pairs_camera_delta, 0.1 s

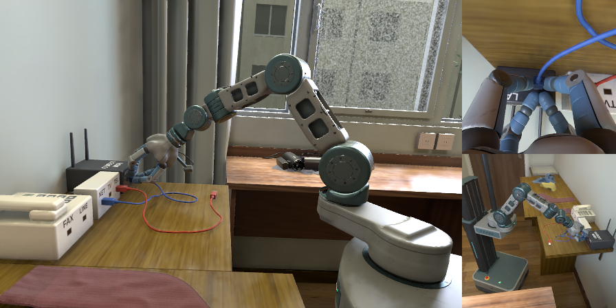R -295 62 884, -76 63 14, -41 -31 -86, 13, tips 0 -22 156, 20 0 156, 0 11 151, -10 0 151. Base. Camera 321, 6 -98 -21

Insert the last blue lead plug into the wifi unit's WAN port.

position x=-6 y=+0 z=-2 rotation rx=-0.1 ry=-1.4 rz=+3.8 grip=-13 thumb thumb_x=+0 thumb_y=+12 thumb_z=-6 index index_x=-17 index_y=-3 index_z=-9 middle middle_x=+0 middle_y=-6 middle_z=-4 ring ring_x=+6 ring_y=+0 ring_z=-4 | base forward=+0 left=+0 turn_left=+0.0
